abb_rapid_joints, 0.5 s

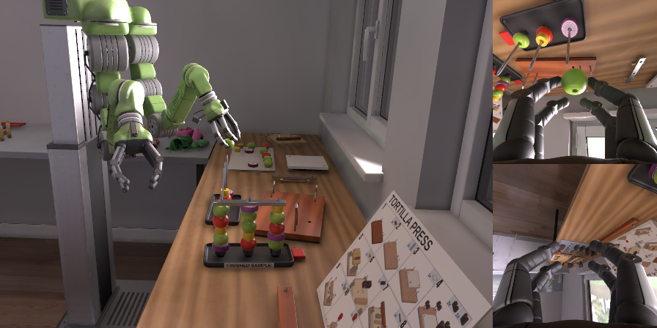R joints 63 -24 52 108 140 112 57, 273 -610 246, 26 -64 -72, 93 38 0, 44, tips 18 -30 147, 18 30 147, -18 30 146, -18 -30 147. L joints -47 10 24 105 104 145 55, 468 -112 233, 52 -12 -85, 24 97 1, 36, tips 19 25 147, 18 -27 147, -18 -16 144, -18 16 145. Torso joints 736. Base. Camera 537 -1549 585, -1 96 -29, 100 2 2
T_ROB_R: MoveAbsJ [63.0,-24.5,52.0,107.9,140.0,111.9,56.9], vmax, fine, tool0;
T_ROB_R: g_MoveTo 44.1;
T_ROB_R: Set_thumb [18.1,-30.1,146.7];
T_ROB_R: Set_index [18.4,30.0,146.7];
T_ROB_R: Set_middle [-18.4,29.6,146.4];
T_ROB_R: Set_ring [-18.4,-30.1,146.9];
T_ROB_L: MoveAbsJ [-47.3,10.0,24.3,105.2,103.7,144.7,54.6], vmax, fine, tool0;
T_ROB_L: g_MoveTo 35.5;
T_ROB_L: Set_thumb [18.6,24.9,146.6];
T_ROB_L: Set_index [18.4,-26.6,146.9];
T_ROB_L: Set_middle [-18.4,-16.4,144.4];
T_ROB_L: Set_ring [-18.4,16.3,144.5];
Set_torso [736.3];
Set_base [0.0,0.0,0.0];

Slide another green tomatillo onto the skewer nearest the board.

T_ROB_R: g_MoveTo 44.3;
T_ROB_R: Set_thumb [18.1,-30.2,146.6];
T_ROB_R: Set_index [18.4,29.5,146.6];
T_ROB_R: Set_middle [-18.4,29.6,146.3];
T_ROB_R: Set_ring [-18.4,-30.1,146.8];
T_ROB_L: MoveAbsJ [-48.1,11.5,23.9,104.4,105.8,143.8,54.1], vmax, fine, tool0;
T_ROB_L: g_MoveTo 21.1;
T_ROB_L: Set_thumb [18.6,17.5,144.7];
T_ROB_L: Set_index [18.4,-15.6,143.9];
T_ROB_L: Set_middle [-18.4,-16.3,144.4];
T_ROB_L: Set_ring [-18.4,16.3,144.6];
